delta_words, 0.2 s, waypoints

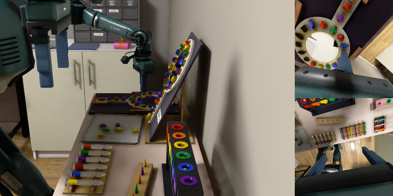R -163 170 589, 0 100 0, 1 0 -100, 110. L -13 451 1299, 1 100 0, -39 1 92, 0. Base. Camera 1290, 0 35 94, 100 -1 0

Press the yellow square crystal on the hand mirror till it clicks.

R right 1 up 1 away 1 tipaway 0 L down 3 tipleft 1 open 1 B500500500
